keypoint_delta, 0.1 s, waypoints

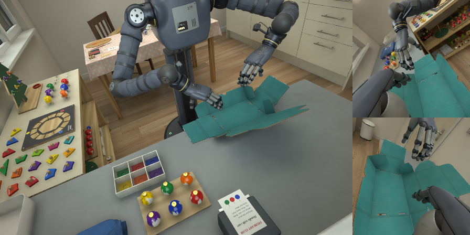R 34 536 674, 12 99 6, 98 -11 -19, 96, tips 15 -15 121, 21 107 124, 4 109 124, -13 110 120, -28 107 101. L 236 472 737, -8 100 -4, 87 9 49, 96, tips 15 11 123, 22 -104 125, 4 -104 125, -13 -105 121, -28 -103 103. Base. Camera 1410, -12 65 75, 98 17 0

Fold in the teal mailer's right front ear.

R444507495531503526510490468t500501500i500502499m500499500r500500500l500501499 L482539488510496503507506508t500500500i500500500m500500500r500499501l500500500 B500500500
